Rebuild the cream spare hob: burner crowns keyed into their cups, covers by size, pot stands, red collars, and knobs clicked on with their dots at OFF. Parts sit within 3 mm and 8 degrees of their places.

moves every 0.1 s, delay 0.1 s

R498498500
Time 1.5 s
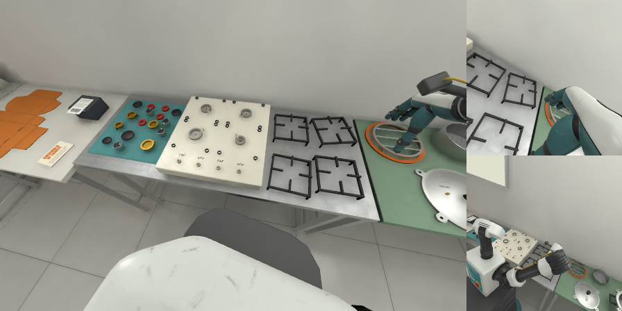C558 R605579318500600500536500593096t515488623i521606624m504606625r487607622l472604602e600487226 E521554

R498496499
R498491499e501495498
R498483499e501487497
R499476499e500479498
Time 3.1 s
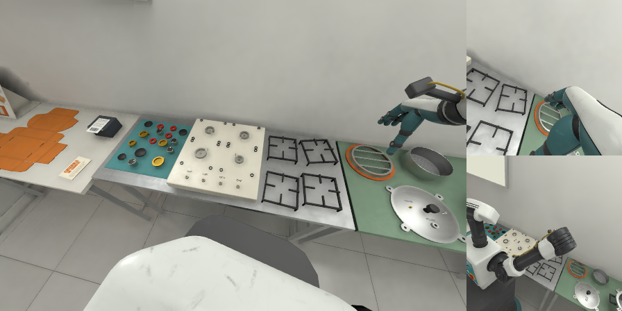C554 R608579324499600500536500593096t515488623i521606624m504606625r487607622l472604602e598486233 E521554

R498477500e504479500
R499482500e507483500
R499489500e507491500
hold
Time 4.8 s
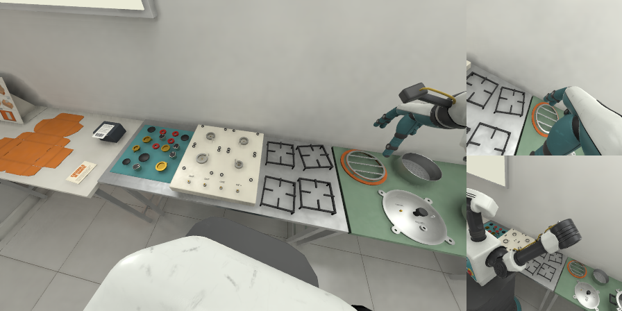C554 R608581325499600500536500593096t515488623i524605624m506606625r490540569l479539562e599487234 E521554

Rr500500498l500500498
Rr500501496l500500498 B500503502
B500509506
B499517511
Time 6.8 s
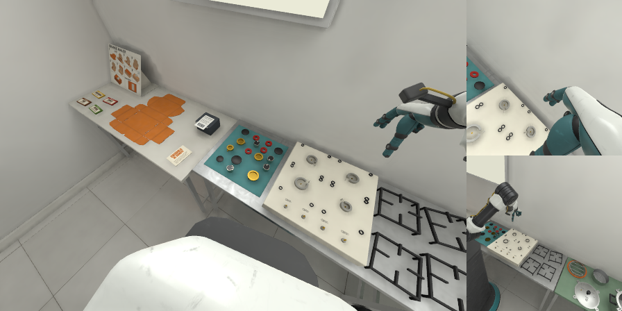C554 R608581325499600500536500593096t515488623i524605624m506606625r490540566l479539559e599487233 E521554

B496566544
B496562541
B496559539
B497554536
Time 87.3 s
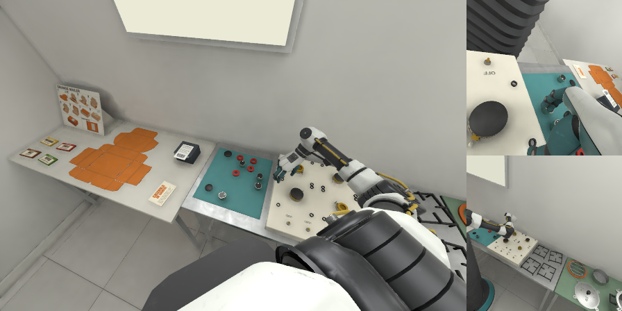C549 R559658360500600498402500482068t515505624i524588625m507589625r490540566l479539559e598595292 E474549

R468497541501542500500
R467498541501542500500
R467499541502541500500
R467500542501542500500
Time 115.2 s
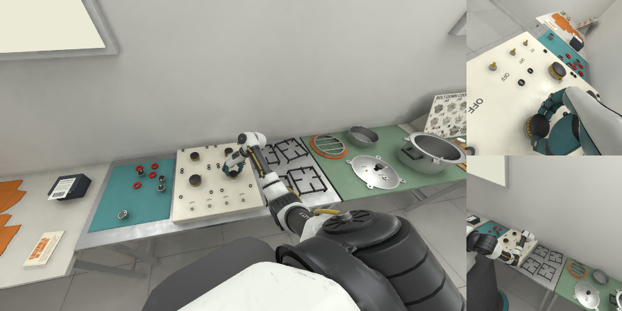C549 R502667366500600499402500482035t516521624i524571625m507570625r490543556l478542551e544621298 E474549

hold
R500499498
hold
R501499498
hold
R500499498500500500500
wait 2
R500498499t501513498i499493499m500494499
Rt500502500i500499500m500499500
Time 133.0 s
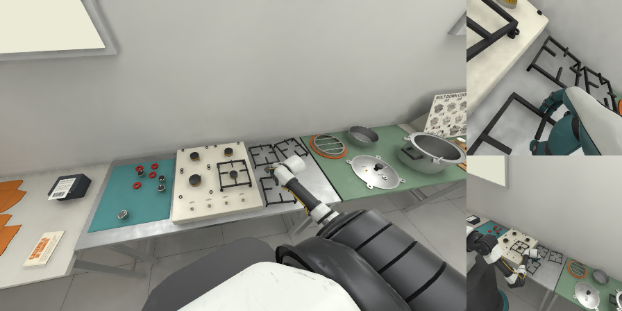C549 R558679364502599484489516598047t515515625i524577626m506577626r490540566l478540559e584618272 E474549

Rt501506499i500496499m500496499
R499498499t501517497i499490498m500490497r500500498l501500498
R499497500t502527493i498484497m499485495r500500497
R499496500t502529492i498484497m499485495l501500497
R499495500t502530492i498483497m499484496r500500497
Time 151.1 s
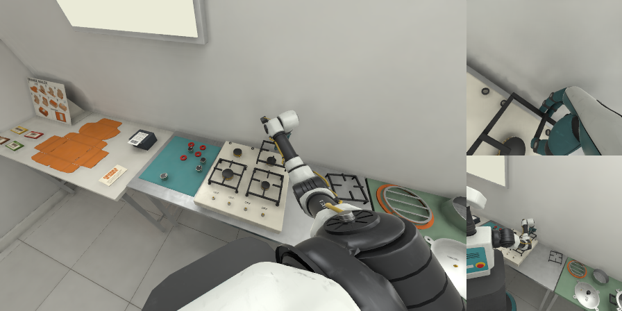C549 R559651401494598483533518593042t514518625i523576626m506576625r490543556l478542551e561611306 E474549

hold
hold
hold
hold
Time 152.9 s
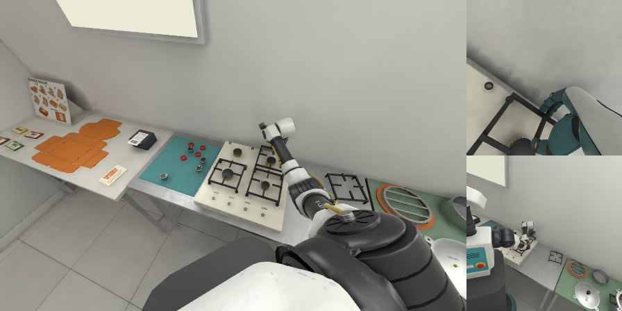C549 R559661401493598481532520593042t514518625i523576626m506576625r490543556l478542551e559612306 E474549

R500501498
R500500498
R499500498
R499499499
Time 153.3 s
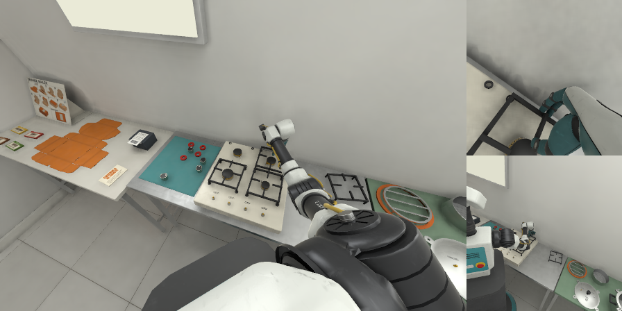C549 R559662401493598482532520593042t514518625i523576626m506576625r490543556l478542551e559612306 E474549

R499500499
R499500499
R499500498
hold
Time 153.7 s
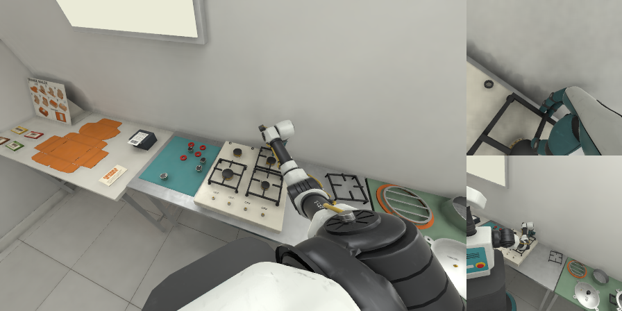C549 R559663401493598482532520593042t514518625i523576626m506576625r490543556l478542551e558612306 E474549

hold
R500499498500500500500t500516497i500492499m500492498
Rt499500500i500499500m500499500
R500498498t500498500i500502500m500502500
Rt500496500i500504500m500504500
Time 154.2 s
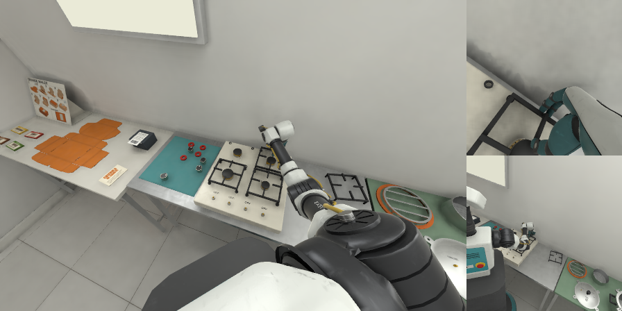C549 R559663401493598482532519593046t514516625i523577626m506577626r490543556l478542551e558612306 E474549

Rt500490499i500510500m500510500r500499502l500499501
R499497498t501490500i500511500m500511500r500496503l501497503
R499494499t501494500i500505500m500505500r500498506l500499504
R500491498t501500500r500499504l500499503
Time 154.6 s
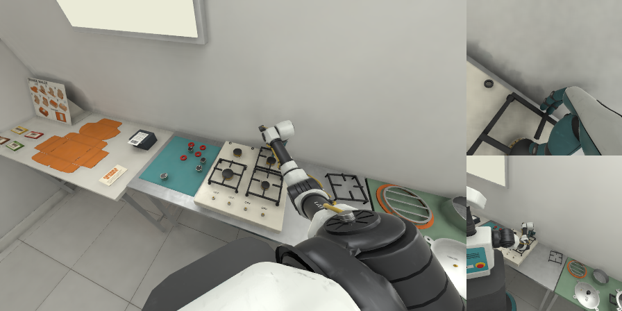C549 R559663401493598482532520593066t515506625i523587626m506587626r490540559l478540553e558612306 E474549

R502484496500499500500r500500503l500499506
R506478492500498500500r500501504
R517476483501495499500
R528480471501492499500r500501503
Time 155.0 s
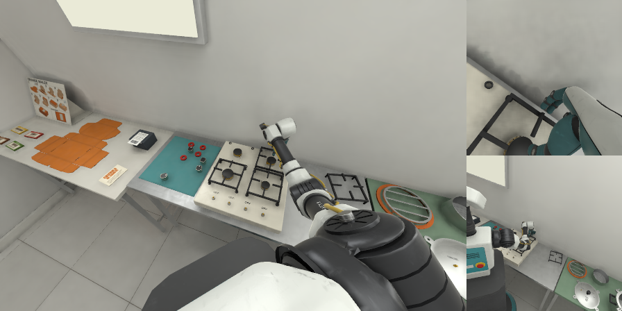C549 R562657398494598482530519594062t515508624i523586626m506586626r490541564l478539559e565612304 E474549

R538489462501490499500r500500502l501500501
R542497457501488499500
R539502459501489499500r500499501
R534503463501490500500
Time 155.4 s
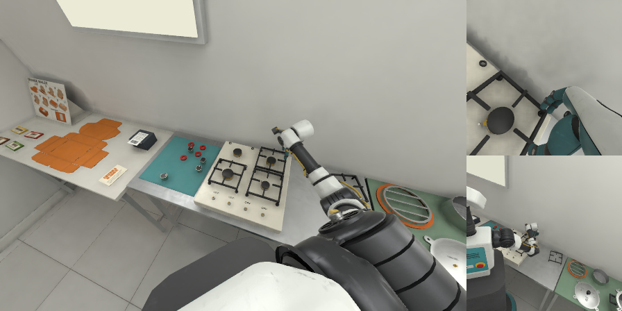C549 R575655386498599483518517597062t515508624i523586626m506586626r490541566l479539560e592604289 E474549

R524503473501492501500
R514502484
R505500493500498500500
R501499498
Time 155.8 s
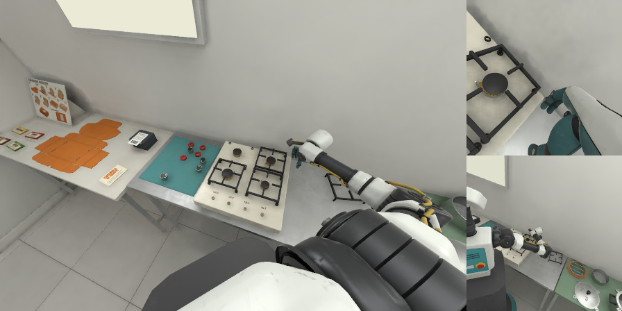C549 R584656377499599484509516598062t515508624i523586626m506586626r490540566l479539560e606589284 E474549

hold
hold
hold
hold
hold
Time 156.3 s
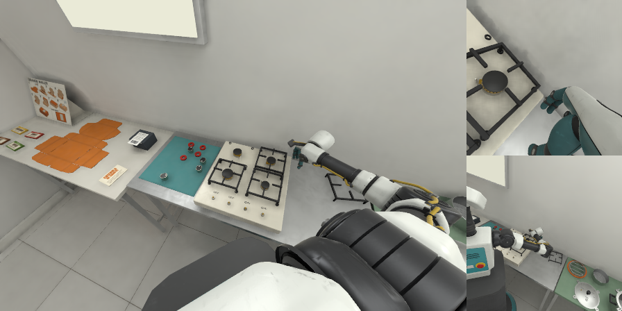C549 R584656377499599484509516598062t515508624i523586626m506586626r490540566l479539560e606589284 E474549

R499499500
hold
hold
hold
B499499500
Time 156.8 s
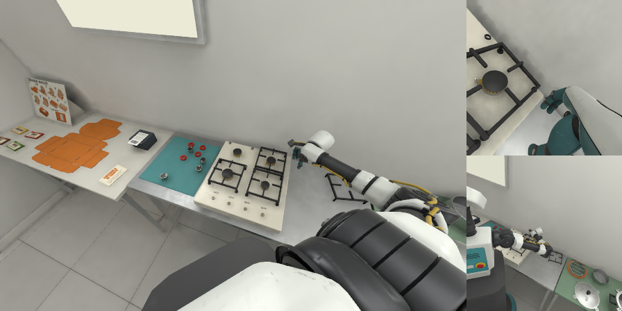C549 R584656377499599484509516598062t515508624i523586626m506586626r490540566l479539560e606589284 E474549

B496496500
B492491500
B486486500
R502499498 B481481500
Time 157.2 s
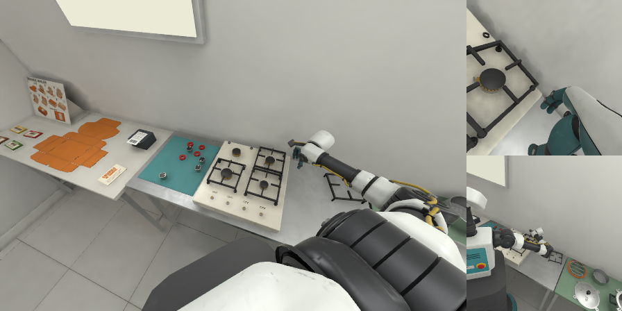C549 R585656377499599484509516598062t515508624i523586626m506586626r490540566l479539560e608589283 E474549

B478476500
B475473499
B473472499
B473472500
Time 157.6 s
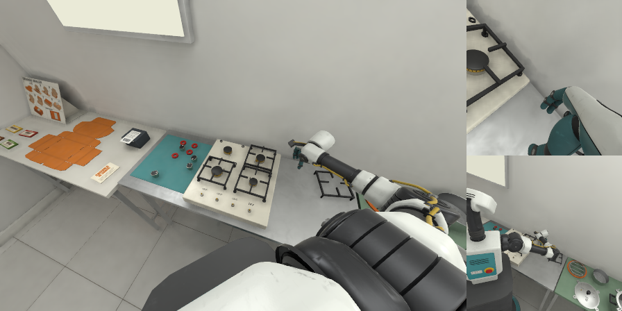C549 R584657377499599484509516598062t515508624i523586626m506586626r490540566l479539560e606589284 E474549

B474473500
B476475499
B479478499
B484482500
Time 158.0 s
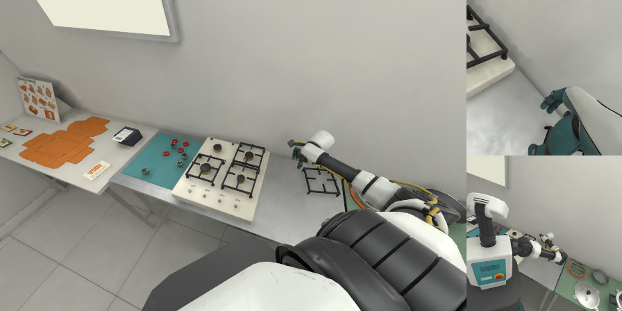C549 R583656377499599484509516598062t515508624i523586626m506586626r490540566l479539560e604589285 E474549

B488488500
B494494500
hold
hold
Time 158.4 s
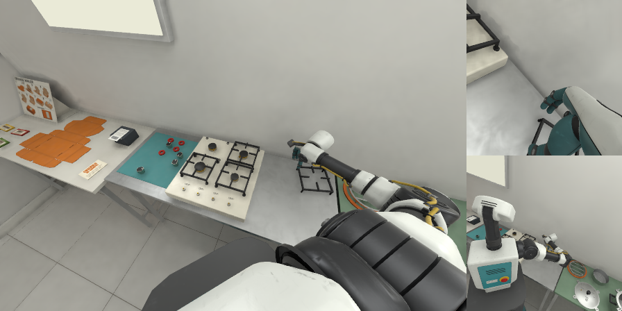C549 R583656377499599484509516598062t515508624i523586626m506586626r490540566l479539560e605589284 E474549

hold
hold
hold
hold
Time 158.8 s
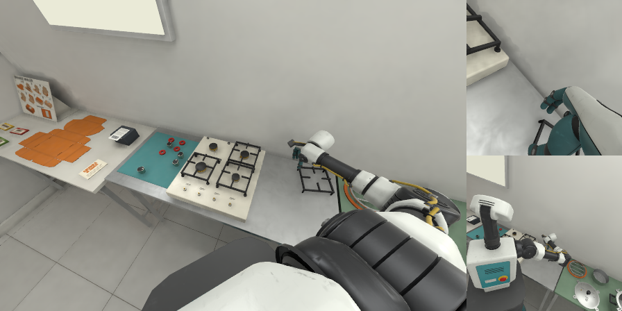C549 R584656377499599484509516598062t515508624i523586626m506586626r490540566l479539560e606589284 E474549

hold
hold
R499498500
R501499502
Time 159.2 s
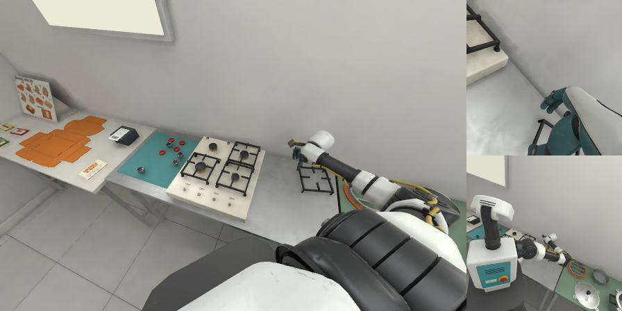C549 R584656377499599484509516598062t515508624i523586626m506586626r490540566l479539560e606589284 E474549

R506501506
R515504513
R526508518
R537513518
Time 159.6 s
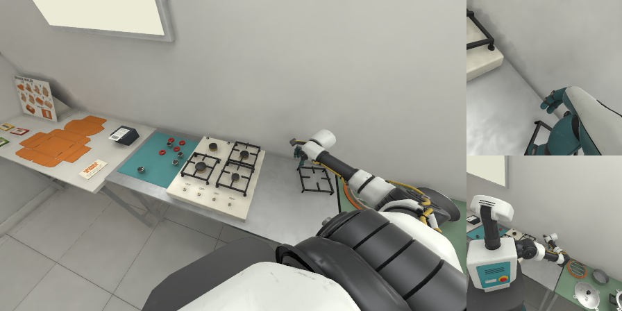C549 R591659382499599484509516598062t515508624i523586626m506586626r490540566l479539560e603593286 E474549

R544518513
R547520502
R544521493
R535518487
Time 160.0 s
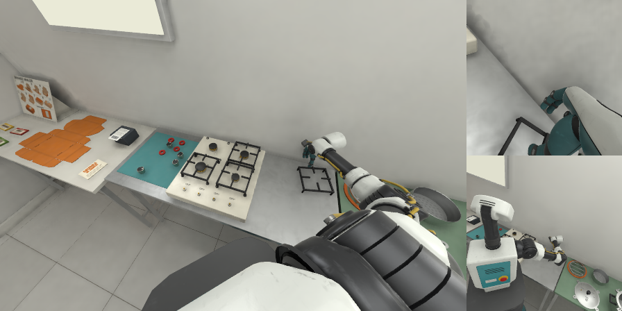C549 R609667383499599484509516598062t515508624i523586626m506586626r490540566l479539560e600595289 E474549

R525515486
R514508490
R506504494
hold
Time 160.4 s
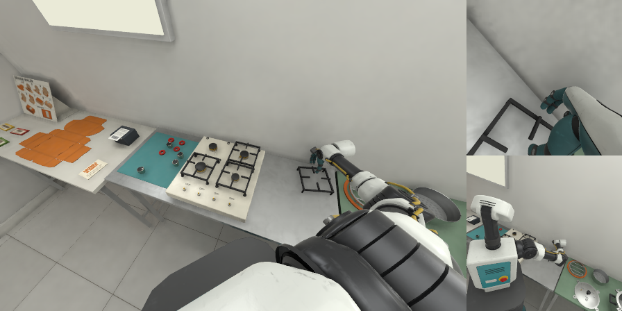C549 R614671380499599484509516598062t515508624i523586626m506586626r490540566l479539560e601594288 E474549

R499499499500500500500
hold
hold
hold
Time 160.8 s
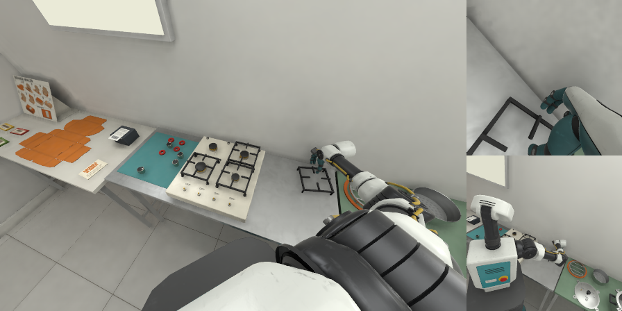C549 R614671380499599484509516598062t515508624i523586626m506586626r490540566l479539560e601594288 E474549

hold
R498497499
hold
R498497499
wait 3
R499502499
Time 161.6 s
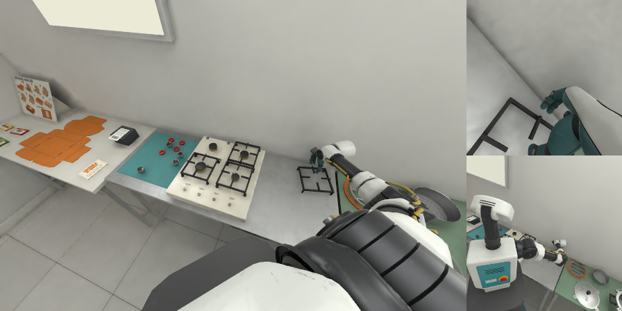C549 R614671380499599484509516598062t515508624i523586626m506586626r490540566l479539560e601594287 E474549

R500507498
R500511498
R500511498
R499510498
